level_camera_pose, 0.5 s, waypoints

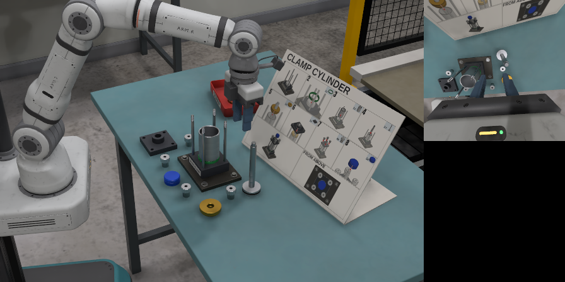R 76 821 1237, -1 100 0, 45 1 -89, 37. Camera 1027, 0 58 81, 100 0 0
R519705559499600500545501411037

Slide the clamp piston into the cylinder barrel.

R526709553500600500545500411037
